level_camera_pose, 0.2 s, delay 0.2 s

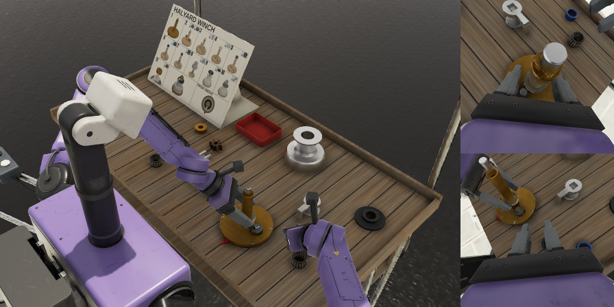R 165 963 796, -20 69 69, 96 0 28, 30. L 58 1011 901, 70 71 -8, -11 0 -99, 63. Base. Camera 1070, 1 66 75, 100 -1 0
R541741449480569569596500528030 L515753475570571492489500401063 B500500500

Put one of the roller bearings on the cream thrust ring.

R543742447481569570596500526063 L512750476570571492489500401063
